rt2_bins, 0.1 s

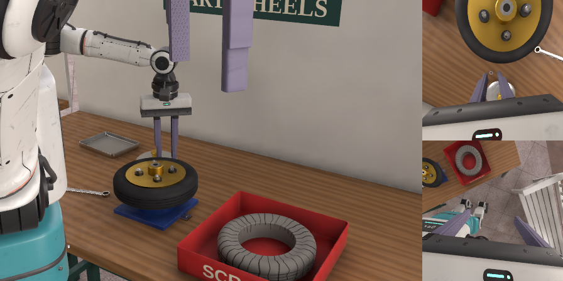R 280 -277 492, 0 0 -100, 0 -100 0, 128. L 474 357 81, -1 0 -100, -97 24 1, 28. Base. Camera 53 -747 620, 41 82 -39, 90 -44 1

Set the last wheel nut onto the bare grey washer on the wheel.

0 128 128 128 128 128 128 0 130 130 116 128 129 144 199 128 128 128
